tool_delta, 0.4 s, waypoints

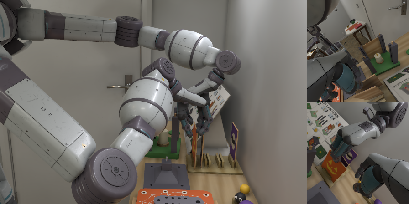R 155 396 1037, 13 99 -8, 95 -10 29, 18, tips 21 39 153, 30 77 155, 6 77 155. L 173 393 1162, 4 100 0, 100 -4 -3, 16, tips 22 -40 153, 30 -76 155, 6 -76 155. Base. Camera 1414, 1 27 96, 100 -2 0

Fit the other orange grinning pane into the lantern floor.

R500500500500500500501t500500500i500500500m500500500 L501496523t500500500m500500500 B500500500
